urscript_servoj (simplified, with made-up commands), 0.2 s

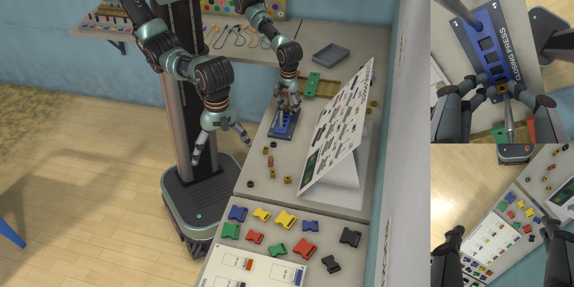R joints 45 -8 67 -6 -112 -87, 619 -172 322, 0 0 -100, 0 100 0, 126, tips 0 -75 146, 12 74 147, -12 74 147. L joints -25 5 106 5 -81 23, 271 259 53, -1 -1 -100, -93 -37 1, 23, tips 0 17 145, 12 -32 147, -12 -15 146. Torso joints 901. Base. Camera 1375 -484 1102, -68 27 -68, 43 90 -8
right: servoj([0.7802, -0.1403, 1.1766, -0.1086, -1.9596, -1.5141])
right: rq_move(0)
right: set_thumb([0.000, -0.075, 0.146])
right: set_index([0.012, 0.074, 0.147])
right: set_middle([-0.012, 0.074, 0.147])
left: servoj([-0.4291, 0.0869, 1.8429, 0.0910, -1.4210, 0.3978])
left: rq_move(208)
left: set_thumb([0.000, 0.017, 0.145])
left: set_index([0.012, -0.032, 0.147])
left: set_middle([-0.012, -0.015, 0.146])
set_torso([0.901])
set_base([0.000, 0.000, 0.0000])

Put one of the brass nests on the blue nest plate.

left: servoj([-0.4230, 0.0818, 1.8135, 0.0871, -1.3977, 0.3943])
left: rq_move(238)
left: set_thumb([0.000, 0.009, 0.143])
left: set_middle([-0.012, -0.002, 0.140])
set_base([0.000, 0.000, -0.0002])
